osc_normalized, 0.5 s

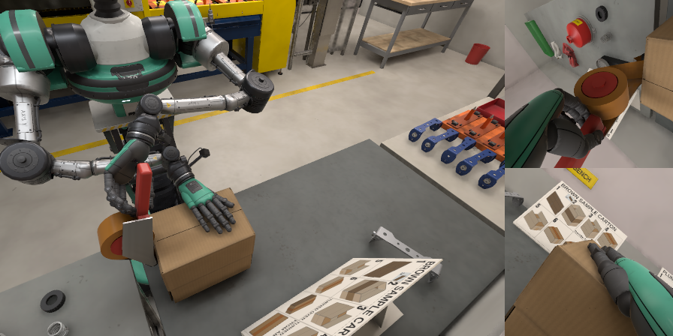R 470 87 130, 45 11 -88, 86 20 47, 30, tips 56 104 74, 26 143 97, 4 154 102, -18 145 97, -40 123 86. L 498 -80 332, 95 6 -31, 7 92 38, 15, tips 23 -38 124, 18 -72 125, 5 -64 124, -12 -63 122, -28 -66 110. Base. Camera 895 -70 796, -60 39 -70, 49 87 7

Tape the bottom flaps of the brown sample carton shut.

[0.000, 0.000, 0.000, 0.000, 0.000, 0.000, 0.42, 0.000, 0.000, 0.000, 0.002, 0.003, -0.001, 0.005, -0.013, 0.004, -0.002, -0.006, 0.008, -0.004, 0.004, -0.004, 0.000, -0.002, 0.164, 0.039, -0.008, -0.012, 0.99, -0.006, 0.000, 0.000, -0.003, -0.008, 0.007, -0.003, -0.007, 0.005, 0.000, 0.000, 0.000, 0.000, 0.000, 0.000, 0.000, 0.000, 0.000]
